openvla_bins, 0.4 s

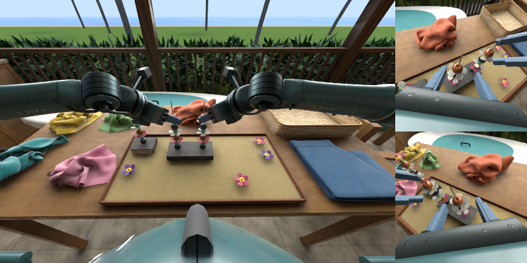R 42 -55 457, -47 14 87, 77 -43 48, 65. L -94 -49 447, 46 14 87, 77 42 -48, 65. Base. Head 0 41. Camera 483, 0 -75 -66

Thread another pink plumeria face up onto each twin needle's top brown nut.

185 138 139 127 141 139 151 173 164 109 128 128 128 151 128 128 128 128 128
